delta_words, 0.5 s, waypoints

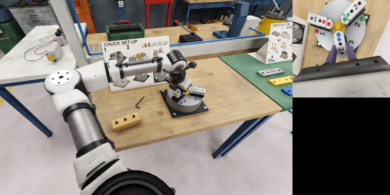R 172 452 485, 29 92 28, 69 0 -73, 30. Base. Head -14 46. Camera 577, 0 72 70, 100 0 0

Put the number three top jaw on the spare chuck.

R down 6 near 2 close 30 B500500500
